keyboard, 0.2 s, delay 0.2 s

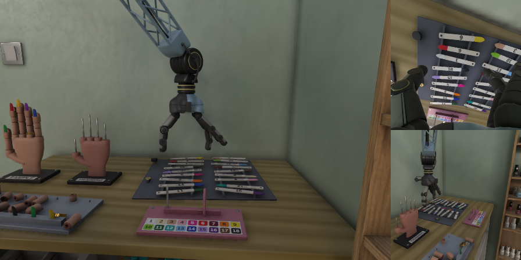R -31 196 787, -1 100 0, 98 1 18, 133, tips 0 -79 176, 30 125 157, 0 77 178, -30 125 157. Base. Camera 284, 0 18 98, 100 0 0

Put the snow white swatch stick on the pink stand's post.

> f9 w1 e1
